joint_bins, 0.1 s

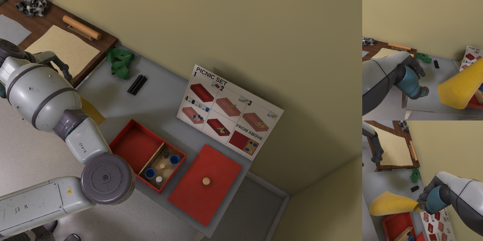R joints 101 43 -81 125 62 -93 39, 587 -99 429, 6 -41 -91, 85 51 -17, 0, tips 19 49 152, 32 59 154, 5 60 154. L joints 48 67 -60 141 25 -55 113, 510 110 274, 16 -67 -72, -95 -29 6, 36, tips 21 -30 153, 30 -86 155, 6 -86 154. Torso joints 554. Base. Camera 327 -746 1287, 38 23 -90, 54 -84 1

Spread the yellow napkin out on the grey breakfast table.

129 125 126 124 123 133 116 0 128 128 128 128 128 128 128 128 128 119 125 130 124 110 133 144 78 128 128 128 128 128 128 128 128 128 128 128 128 128
